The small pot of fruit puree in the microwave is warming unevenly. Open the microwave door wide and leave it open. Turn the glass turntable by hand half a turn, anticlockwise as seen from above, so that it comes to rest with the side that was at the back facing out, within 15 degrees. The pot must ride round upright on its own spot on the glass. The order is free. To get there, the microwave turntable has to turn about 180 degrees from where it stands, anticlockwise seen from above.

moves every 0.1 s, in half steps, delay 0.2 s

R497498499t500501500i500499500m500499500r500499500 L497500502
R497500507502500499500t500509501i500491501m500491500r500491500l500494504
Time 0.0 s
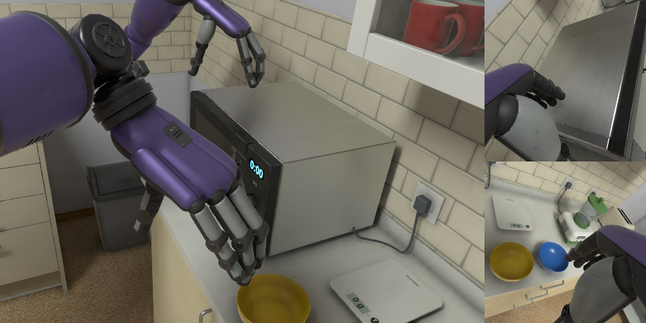C529 R489619389500600500595500469168t526482716i537682718m507683719r478684713l451681680e392551294 L493604570500600500405500530168t526519716i537318718m507317719r478316713l451319680e390618623

R494502513505502497500t500512501i500486501m500488500r500488500l500491505
R489506523512504493500t500516501i500486500m500488500r500488500l500493504
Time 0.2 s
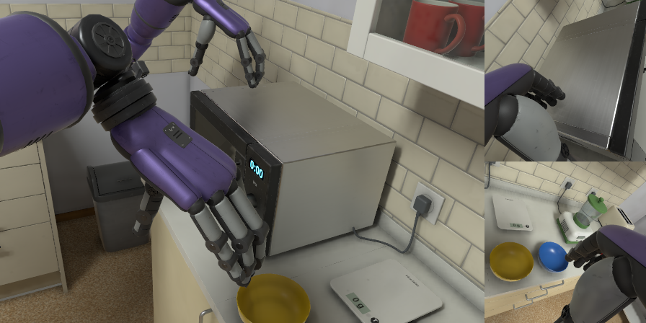C529 R489619389500600500595500469168t526483716i537681719m507683719r478683713l451681680e392551294 L493605570500600500405500530168t526519716i537318718m507317719r478316713l451319680e391619623

R484512536519506488500t500513500i500488500m500488500r500488500
R480520548522506486500t500513500i500488500m500488500r500488500l501492504
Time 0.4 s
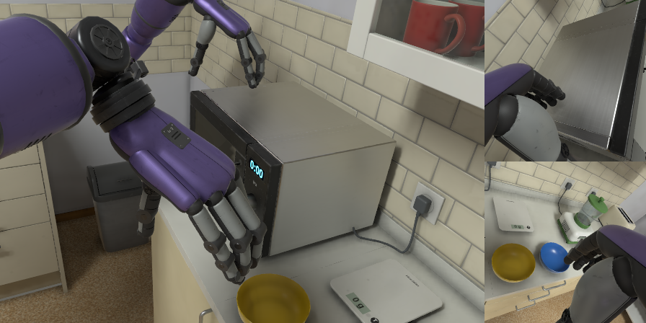C529 R488620391502600503595499468154t526492717i537670720m507673719r478674713l451674684e392552294 L493605570500600500405500530168t526519716i537318718m507317719r478316713l451319680e390619623

R481524556528508485500t500513500i500487500m500488500r500488500l501490504
R479526562530508484500t500514500i500488500m500488500r500488500l500490504 L496498500
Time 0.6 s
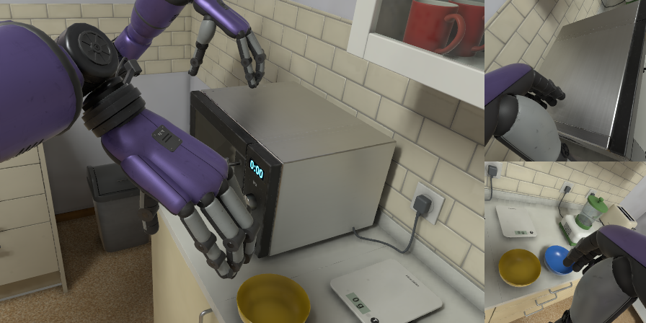C529 R487621395507599510594497466137t526501718i537663719m507666719r478667713l451671685e392554292 L493604570500600500405500530168t526519716i537318718m507317719r478316713l451319680e390619623

R478526563531508486500t500512500i500488500m500488500r500488500l500494503
R478528563531508486500t500510500i500488500m500488500r500488500l500490502
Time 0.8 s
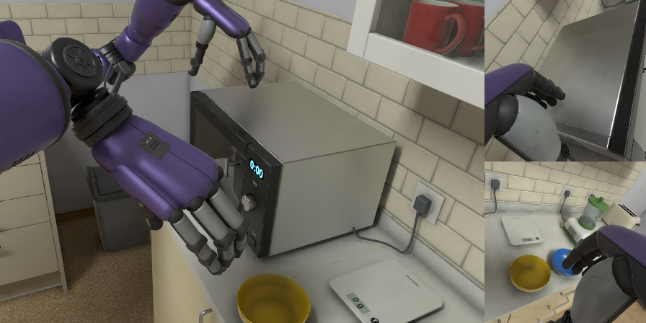C529 R486624402514597520592494462121t526509718i537654719m507659719r478659713l452664688e392558290 L493605570500600500405500530168t526519716i537318718m507317719r478316713l451319680e390619623

R478528563531510486500t500509500i500488500m500488500r500488500l500483502
R478530563530508484500t500509500i500488500m500488500r500488500l500488501
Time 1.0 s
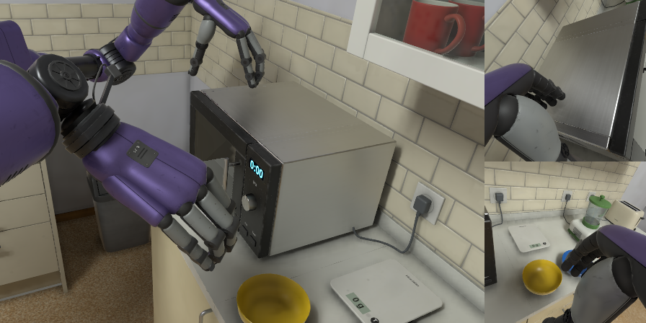C529 R484626410521593531591493458106t526517718i537647719m507651719r478651713l451661690e393563288 L493604570500600500405500530168t526519716i537318718m507317719r478316713l451319680e390619623

R479530565530508484500t500509500i500488500m500488500r500488500l500495498
R477532566531508486500t500509500i500488500m500488500r500488500l500494499
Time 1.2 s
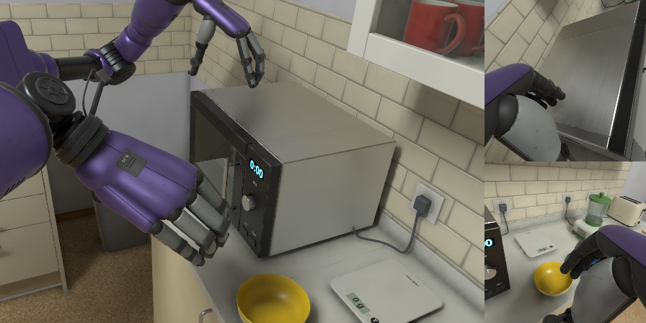C529 R482629417528587540588492454093t526522718i537639719m507643719r478643713l452646693e395568288 L493604570500600500405500530168t526519716i537318718m507317719r478316713l451319680e390619623

R477534566531508486500t500509500i500488500m500488500r500488500l500490500
R479534565530508484500t500509500i500488500m500488500r500488500l500489500
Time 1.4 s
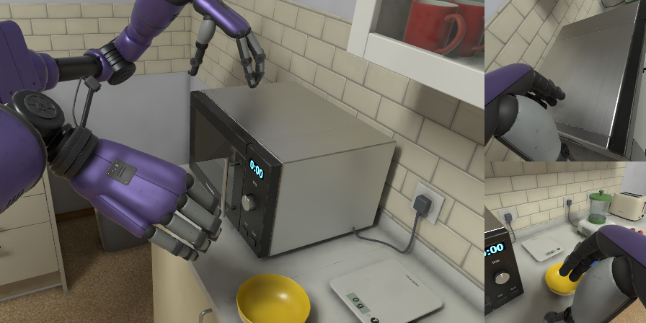C529 R481632425536580548586492450080t526528718i537631719m507636719r478636713l452645691e397575289 L493604570500600500405500530168t526519716i537318718m507317719r478316713l451319680e390619623

R480532566530508484500t500509500i500488500m500488500r500488500l500489500
R480532566530510484500t500509500i500488500m500488500r500488500l500489500
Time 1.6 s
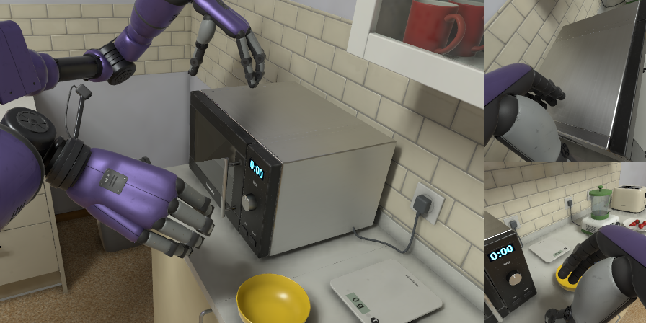C529 R479635432542572556584492446067t526533718i537624719m507628719r478628713l452637691e399583292 L493604570500600500405500530168t526519716i537318718m507317719r478316713l451319680e390619623

R479534569532510483500t500510500i500495500m500488500r500488500l500489500e517590546
R481530561527508486500t500510500i500495500m500495500r500495500l500489500e516526544
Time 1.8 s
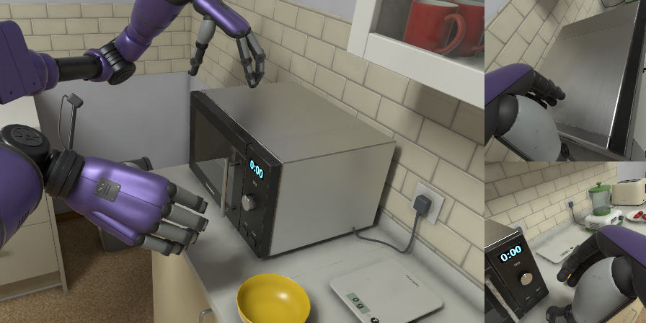C529 R478637439548562562582493443053t527539718i537616720m507620719r478620713l452631691e402592296 L493604570500600500405500530168t526519716i537318718m507317719r478316713l451319680e390619623

R489522547520506490500t500511500m500495500r500496500l500488500e516436544
R495512534515504493500t500502499i500497499m500499499r500498500e512380554
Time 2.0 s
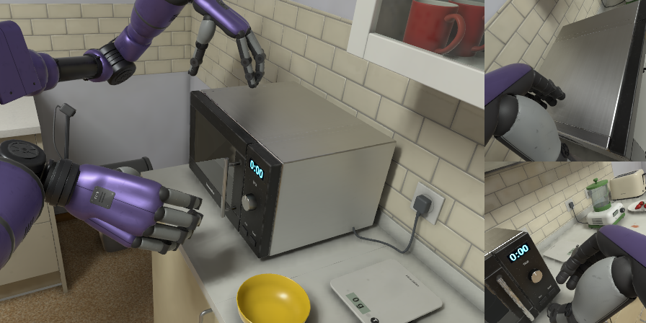C529 R476640447554551567579495439042t527545718i537612720m507613719r478613713l452624691e404601302 L493604570500600500405500530168t526519716i537318718m507317719r478316713l451319680e390619623

R495514529510504496500t501510497i500492498m500494499e507370564 Le497472507
R504512533510504496500t500501500i500499500m500499500e503382585
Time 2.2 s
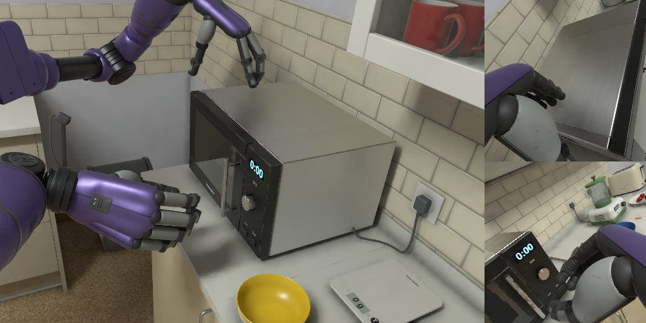C529 R475641452558543569578496437033t527551718i537610720m507611719r478612713l452616691e406596308 L493604570500600500405500530168t526519716i537318718m507317719r478316713l451319680e390618623

R518510541509506495500t500510498i500496499m500498499e500398596
R534506545507506496500t501516496i500494498m500497498e498424595
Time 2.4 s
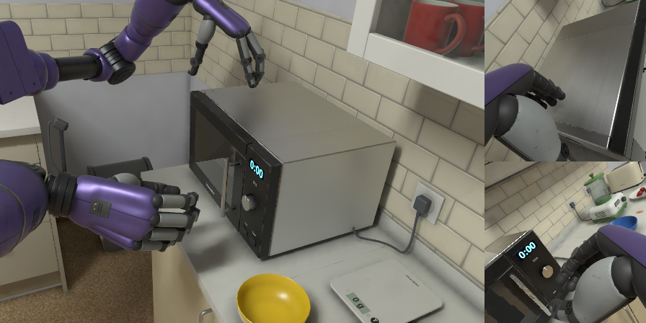C529 R475643455560537571577498436027t527554716i537606718m507608719r478610713l452614691e407582316 L493604570500600500405500530168t526519716i537318718m507317719r478316713l451319680e390618624

R546500544505504497500t499498501i500502501m500500501e498458577
R548498536503504501500t500500501i500500501m500499500e498476553
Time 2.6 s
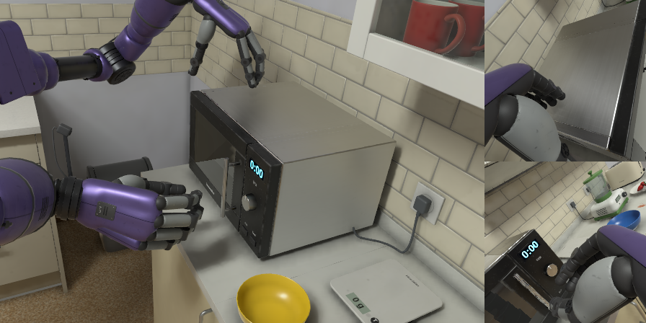C529 R478644460562531572576499435023t527557716i537605718m507608718r478610713l452613691e407572327 L493604570500600500405500530168t526519716i537318718m507317719r478316713l451319680e390618624

R544498529501504502500t499489504i500507502m500503502e499492540
R531500521501504502500t500496501e500496526
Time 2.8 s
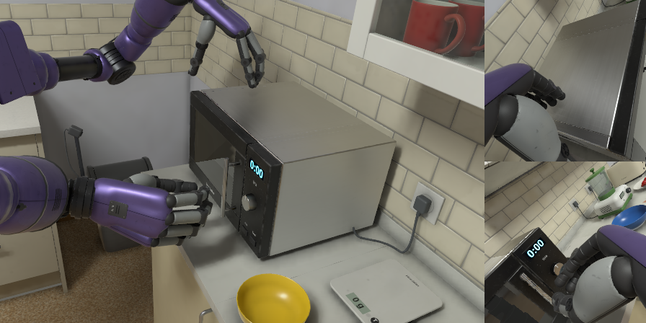C529 R482644464563527572576499434013t528565714i537602717m507606718r478610713l452613691e407567336 L493604570500600500405500530168t526519716i537318718m507317719r478316713l451319680e390618624

R520498513e501502516
R510496505t500499500e501506506
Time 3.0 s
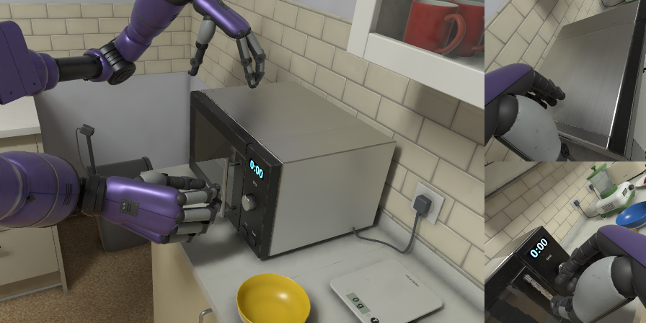C529 R489644468564525572575500434024t527557717i537607719m507608719r478610713l452613691e407566342 L493604570500600500405500530168t526519716i537318718m507317719r478316713l451319680e390619623

hold
hold
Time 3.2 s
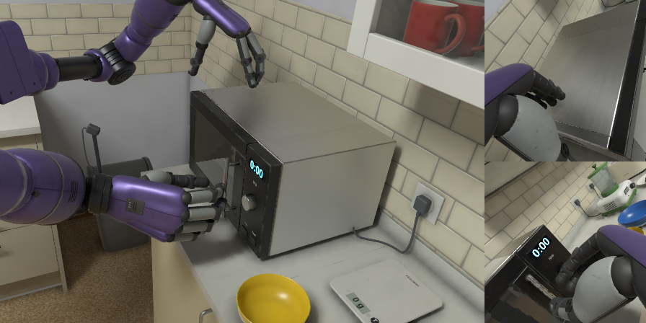C529 R491644469565525572574500433028t526555717i537609719m507609719r478610713l452613691e407565344 L493604570500600500405500530168t526519716i537318718m507317719r478316713l451319680e390618623

hold
hold
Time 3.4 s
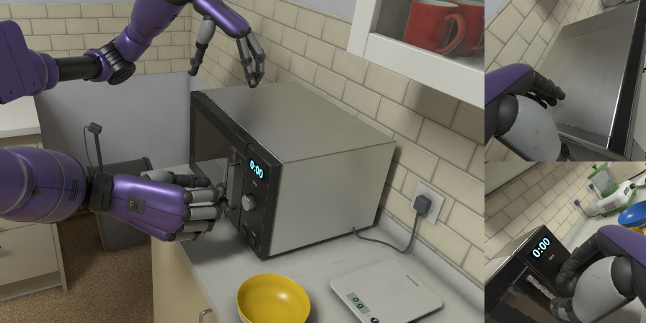C529 R491644469565526572574500433028t526555717i537609719m507609719r478610713l452613691e407565345 L493604570500600500405500530168t526519716i537318718m507317719r478316713l451319680e390619623

hold
R496498500
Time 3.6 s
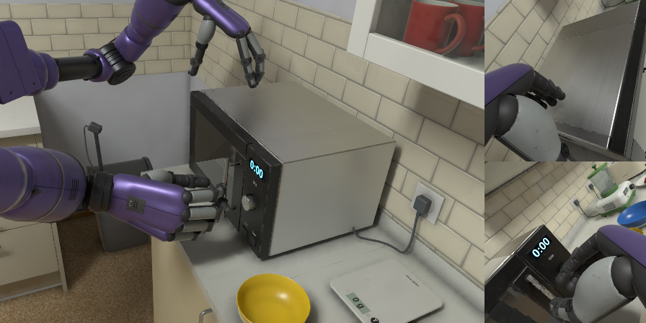C529 R491644469565526572574500433028t526555717i537609719m507609719r478610713l452613691e407565345 L493604570500600500405500530168t526519716i537318718m507317719r478316713l451319680e390619623

hold
hold
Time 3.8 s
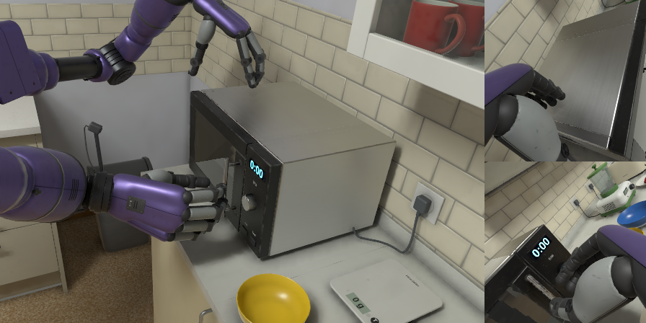C529 R491644469565526572574500433028t526555717i537609719m507609719r478610713l452613691e407565345 L493604570500600500405500530168t526519716i537318718m507317719r478316713l451319680e390619623

hold
R501496506
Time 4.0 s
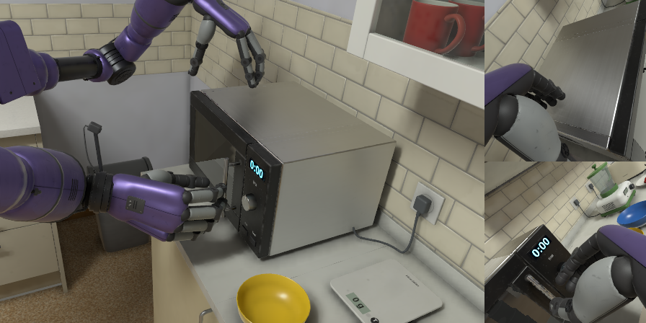C529 R491644469565526572574500433028t526555717i537609719m507609719r478610713l452613691e407565345 L493604570500600500405500530168t526519716i537318718m507317719r478316713l451319680e390619623

R507496512
R518496522e507530500
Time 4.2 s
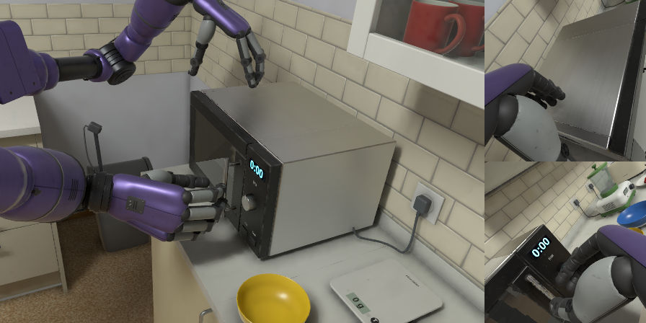C529 R491644469565526572574500433028t526555717i537609719m507609719r478610713l452613691e407565345 L493604570500600500405500530168t526519716i537318718m507317719r478316713l451319680e390619623

R526496526e509538506
R531496528e508534505
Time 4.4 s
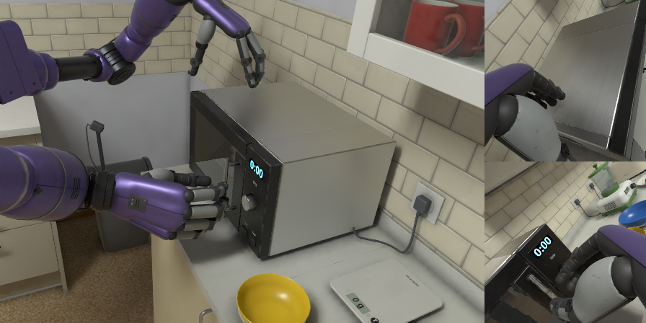C529 R492644471565526572574500433028t526555717i537609719m507609719r478610713l452613691e407565346 L493604570500600500405500530168t526519716i537318718m507317719r478316713l451319680e390619623

R528494527t500504500i500496500m500495500r500496500l500495500e507534507
R520494521i500495500r500495500l500494500e506530506
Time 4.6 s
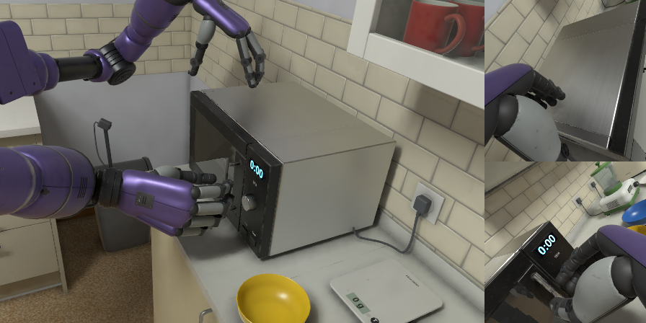C529 R496644474565526572574500433028t526555717i537609719m507609719r478610713l452613691e407568347 L493604570500600500405500530168t526519716i537318718m507317719r478316713l451319680e390619623

R510496513t500504500i500495500m500495500r500495500e504522500
R503496505t500499500i500499500m500499500r500497500
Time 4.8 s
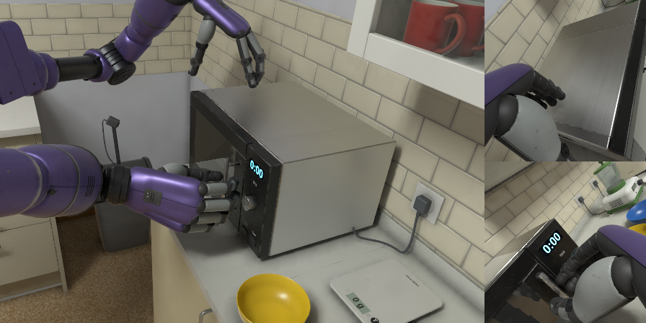C529 R499643477564526572574501433024t527556717i537607719m507607720r478608713l452611691e408570349 L493604570500600500405500530168t526519716i537318718m507317719r478316713l451319680e390619623

Rt500505499i500498499m500498499
Rt500502500i500499500m500499500
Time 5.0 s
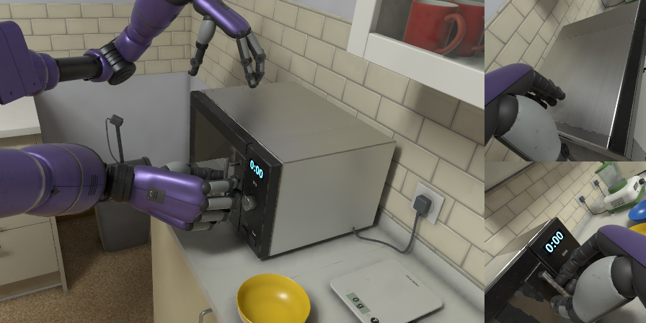C529 R500643478564526572574500433019t527559717i537604719m507604720r478605713l452608691e408571349 L493604570500600500405500530168t526519716i537318718m507317719r478316713l451319680e390619623

Rt500503500i500496500m500495500r500495500l500494500
Rt500502501
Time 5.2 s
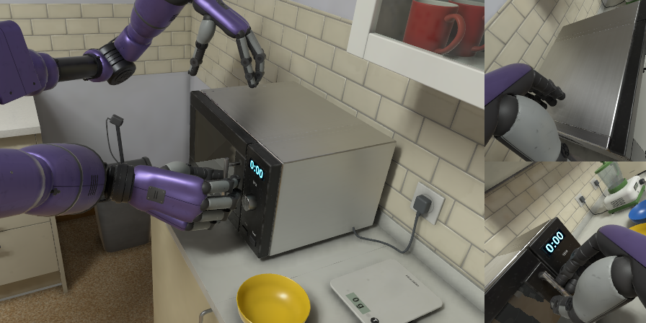C529 R500643478565526572574500433017t527560717i537603719m507603719r478604713l452607691e408571350 L493604570500600500405500530168t526519716i537318718m507317719r478316713l451319680e390619623

Rt500503501i500495500m500495500r500495500l500494500
Rt500504500i500495500m500495500r500495500l500494500
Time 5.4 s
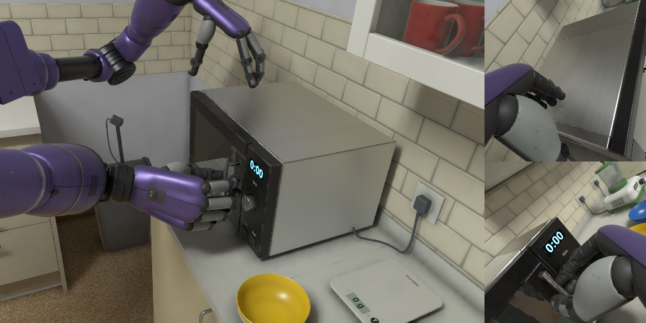C529 R500643478565526572574500433014t527561717i537602719m507601720r478602713l451604691e408571350 L493604570500600500405500530168t526519716i537318718m507317719r478316713l451319680e390619623

Rt499505500i500495500m500495500r500495500l500494500
Rt499506500i500495500m500499500r500495500
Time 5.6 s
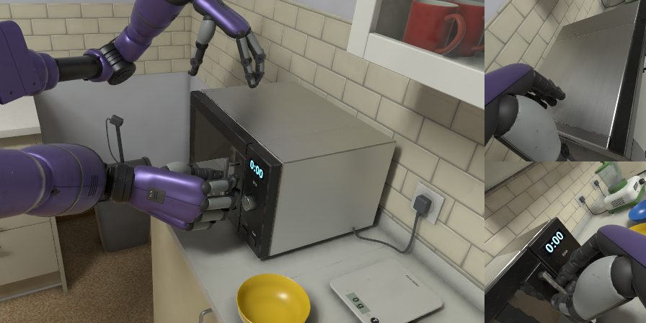C529 R500643478565526572574500433010t527563718i537599719m507598719r478599713l452601691e408571350 L493604570500600500405500530168t526519716i537318718m507317719r478316713l451319680e390619623

Rt499500500i500495500r500496500
Rt501507497i500498499m500496498r500499499l500498500
